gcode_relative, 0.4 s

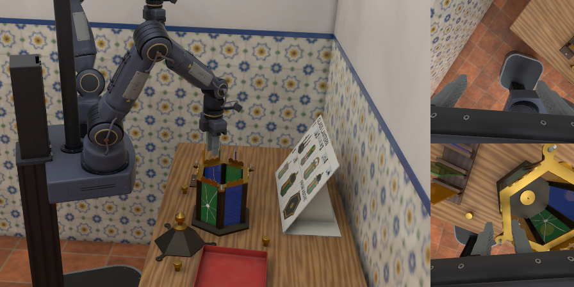R 414 -212 226, 0 -1 -100, 15 -99 1, 28. L 341 349 472, 0 0 -100, 22 -98 0, 110. Camera -126 -1804 1040, 30 86 -43, 95 -31 4

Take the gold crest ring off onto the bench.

T1 G91 G1 X0.1 Y-0.2 Z-31.8 A0.0 B0.0 C0.0 S20.2
T2 G91 G1 X0.5 Y0.1 Z-0.2
